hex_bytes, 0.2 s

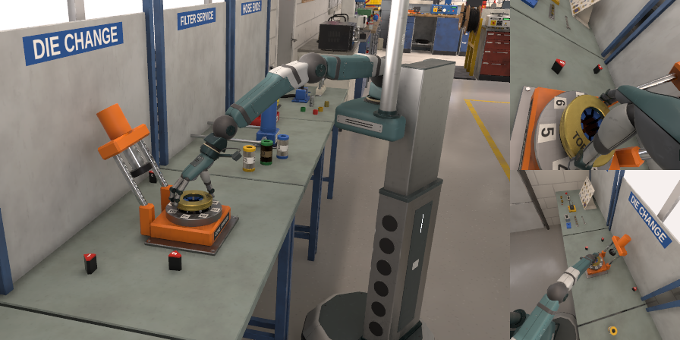R -167 643 1439, -1 100 3, -83 1 -56, 96, tips 15 -11 123, 22 114 119, 5 113 122. Base. Camera 754, 1 35 94, 100 -3 0

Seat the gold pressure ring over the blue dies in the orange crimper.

7F98028228008008000177FC7387F28018777DC7FD85A7EF800800800
